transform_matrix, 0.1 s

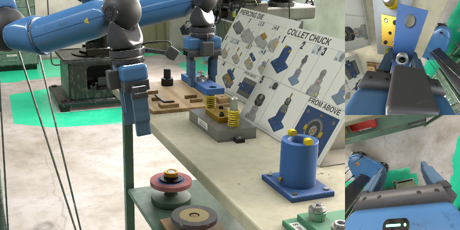R 575 -283 139, 13 -1 -99, 64 -76 9, 94. L 547 179 121, 0 0 -100, -75 -66 0, 50. Base. Camera 1061 -1270 489, -37 88 -29, 92 38 0
right matrix: 0.756 0.642 0.125 0.575 0.648 -0.762 -0.008 -0.283 0.090 0.087 -0.992 0.139; gripper: 0.094
left matrix: 0.657 -0.754 0.002 0.547 -0.754 -0.657 -0.005 0.179 0.005 0.002 -1.000 0.121; gripper: 0.050
base: 0.000 0.000 0.000

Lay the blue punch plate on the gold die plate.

right matrix: 0.756 0.642 0.126 0.574 0.648 -0.762 -0.008 -0.283 0.091 0.088 -0.992 0.139
left matrix: 0.657 -0.754 0.004 0.570 -0.754 -0.657 -0.005 0.183 0.006 0.000 -1.000 0.125; gripper: 0.040
